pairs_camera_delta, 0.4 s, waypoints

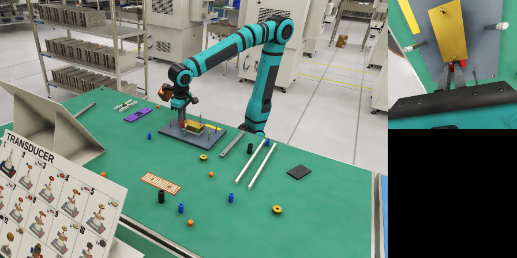R -54 -49 1288, 2 79 61, -50 53 -68, 11. Camera 1460, 6 -86 -50

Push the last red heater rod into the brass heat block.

position x=+10 y=+4 z=-5 rotation rx=+0.3 ry=+0.0 rz=+0.2 grip=-11
